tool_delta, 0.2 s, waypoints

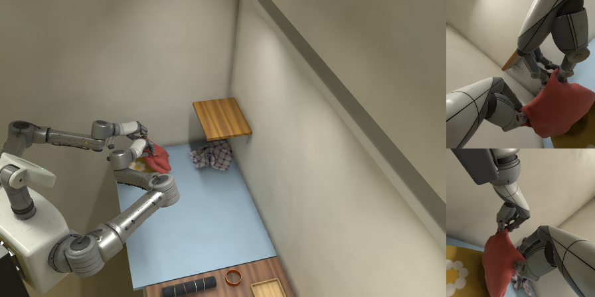R -259 1450 1499, 39 84 38, 25 -50 83, 2, tips 18 47 132, 27 65 136, 8 65 137, -12 57 132. L -296 1450 1605, 39 84 38, -83 50 -25, 0, tips 18 -45 134, 18 -63 137, 6 -59 136, -11 -52 131. Base. Camera 2435, 5 68 73, 100 -7 0

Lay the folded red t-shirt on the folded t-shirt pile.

R505494500500500500498t503526487i495479491m498486494r500501500 L499507501500500499500t504469484i503523491m500512494r500499500 B500500501
